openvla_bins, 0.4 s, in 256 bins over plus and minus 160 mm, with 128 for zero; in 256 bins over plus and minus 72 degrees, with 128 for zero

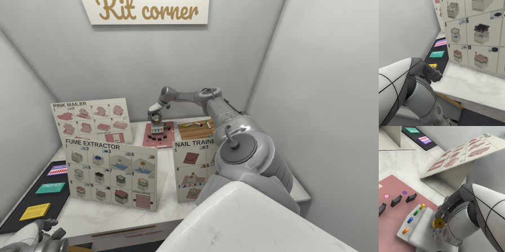R -237 -32 903, 0 75 67, -99 9 -9, 18, tips 15 32 134, 26 66 136, 6 66 135, -11 47 60. L -412 355 391, 0 75 66, 80 40 -45, 104, tips 9 10 133, 25 -112 135, 6 -113 135, -11 -113 131. Base. Head -53 41. Camera 659, 0 -75 -66

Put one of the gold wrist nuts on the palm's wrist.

128 135 132 128 128 128 8 128 128 128 128 128 128 128 128 128 128 128 128 128 128 128 128 128 128 255 128 128 128 128 128 128 128 128 128 128 128 128 128 128 128 128 128
